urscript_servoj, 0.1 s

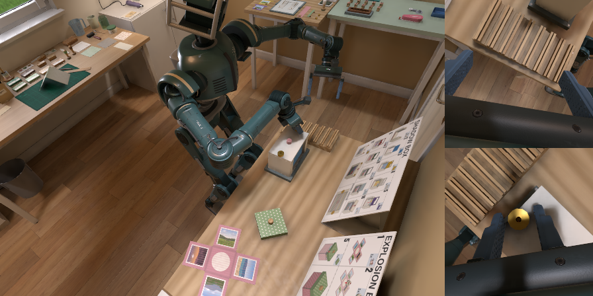R joints 80 25 -82 109 -109 75 26, 446 21 147, 25 34 -90, 84 -55 3, 37. L joints 61 64 -53 106 -79 75 -37, 466 228 180, 16 -54 -82, -96 -28 -1, 110. Torso joints 392. Base. Camera 729 -748 1011, -44 46 -77, 81 58 -12
servoj([1.4018, 0.4428, -1.4235, 1.9034, -1.9092, 1.3035, 0.4608]) # right
rq_move(168) # right
servoj([1.0704, 1.1216, -0.9319, 1.8536, -1.3716, 1.3088, -0.6543]) # left
rq_move(0) # left
set_torso([0.392])
set_base([0.000, 0.000, 0.0000])

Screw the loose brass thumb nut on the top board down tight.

servoj([1.4510, 0.3660, -1.4409, 1.7961, -1.7969, 1.4082, 0.3595]) # right
servoj([1.0700, 1.1221, -0.9316, 1.8531, -1.3705, 1.3085, -0.6554]) # left
set_base([0.000, 0.000, -0.0001])
